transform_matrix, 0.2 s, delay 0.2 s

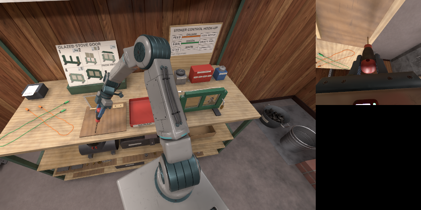R 556 208 161, -10 59 -80, -99 -16 1, 32. Base. Head -28 50. Camera -9 114 777, 57 -30 -77, -47 -88 0
matrix: 0.117 -0.988 -0.103 0.556 -0.789 -0.155 0.594 0.208 -0.603 0.011 -0.798 0.161; gripper: 0.032
base: 0.000 0.000 0.000
head: -0.489 0.872

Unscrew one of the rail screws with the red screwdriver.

matrix: 0.134 -0.988 -0.080 0.558 -0.873 -0.156 0.463 0.207 -0.470 0.008 -0.883 0.160; gripper: 0.021
